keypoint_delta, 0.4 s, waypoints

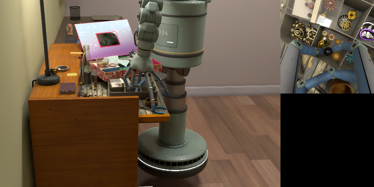R -7 626 1498, -15 99 8, 90 17 -39, 182, tips 0 -22 191, 26 -8 193, 84 116 167, -84 115 167, 37 12 116. Camera 641, 1 38 93, 100 -2 0

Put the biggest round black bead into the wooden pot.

R500472502500499499500499499t500506498i490504497m500500500r500500500l500500501
